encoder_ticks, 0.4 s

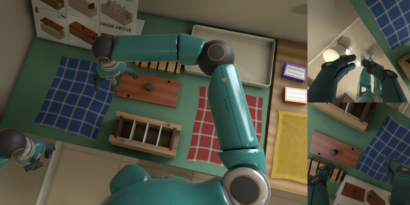R joints 103 37 -83 83 96 -82 -19, 504 -28 154, 0 0 -100, 7 100 0, 121, tips 0 -70 146, 12 68 147, -12 68 147. L joints 60 81 -42 136 -89 95 -4, 324 270 157, -2 4 -100, 30 -95 -4, 13, tips 0 16 145, 12 -15 146, -12 -15 147. Torso joints 464. Base. Camera 86 -32 1121, 30 -9 -95, -32 -95 -1
3225,2467,1108,2994,3145,1111,1834,121,0,-70,146,12,68,147,-12,68,147,2730,2970,1575,3593,1032,3133,1999,13,0,16,145,12,-15,146,-12,-15,147,464,0,0,2048

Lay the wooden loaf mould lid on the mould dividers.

3157,2572,1076,3089,3102,1172,1997,91,0,-57,146,12,50,147,-12,50,147,2729,2969,1574,3593,1031,3133,1999,14,0,16,145,12,-14,147,-12,-14,147,465,0,0,2048
